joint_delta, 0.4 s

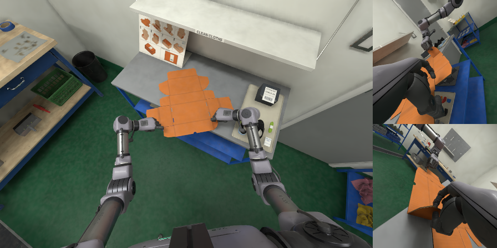R joints 10 19 95 66 -79 -71, 497 -233 50, 20 22 -96, 28 92 27, 0, tips 14 38 108, 21 50 109, 5 45 63, -12 43 56, -28 40 51. L joints 20 7 76 66 -89 -88, 501 138 16, 8 -38 -92, -3 92 -39, 27, tips 15 -17 108, 24 -75 109, 5 -44 74, -11 -40 66, -27 -38 60. Torso joints 551. Base. Head -8 69. Camera 215 -8 788, 36 -5 -93, -14 -99 0

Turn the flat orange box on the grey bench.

R504502492508491487500t505520487i499482486m500500500r500500500l500500500 L531500422513519458501t500500500i500500500m500500499r500500500l500500500 B500500500
